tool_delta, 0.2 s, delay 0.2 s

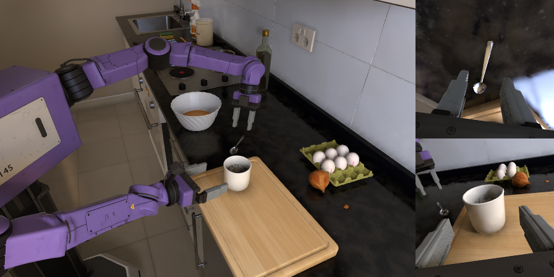R 1 570 593, 82 17 55, 56 0 -83, 94. L 118 601 907, -15 93 -34, 91 0 -41, 47. Camera 671, -1 59 81, 100 2 0

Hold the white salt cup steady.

R485501561500500500500 L503501536500500500482
